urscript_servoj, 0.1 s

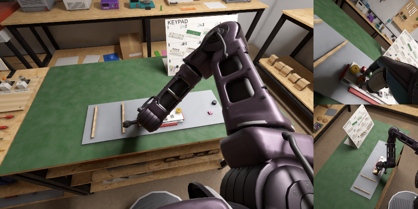R joints 101 31 -136 130 36 -81 137, 428 -128 51, 6 -2 -100, 93 -37 6, 5, tips 12 26 105, 14 49 106, 6 38 53, -8 36 47, -18 35 43. Torso joints 724. Base. Head -24 52. Camera 117 -31 559, 57 -25 -78, -40 -92 0
servoj([1.7560, 0.5482, -2.3735, 2.2774, 0.6205, -1.4129, 2.3966])
rq_move(240)
set_thumb([0.012, 0.026, 0.105])
set_index([0.014, 0.049, 0.106])
set_middle([0.006, 0.038, 0.053])
set_ring([-0.008, 0.036, 0.047])
set_little([-0.018, 0.035, 0.043])
set_torso([0.724])
set_base([0.000, 0.000, 0.0000])
set_head([-0.4124, 0.9004])

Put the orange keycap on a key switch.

servoj([1.7524, 0.5484, -2.3742, 2.2731, 0.6247, -1.4096, 2.3921])
rq_move(255)
set_thumb([0.015, 0.047, 0.097])
set_index([0.017, 0.028, 0.097])
set_middle([0.006, 0.038, 0.054])
set_ring([-0.008, 0.036, 0.048])
set_head([-0.4099, 0.9005])
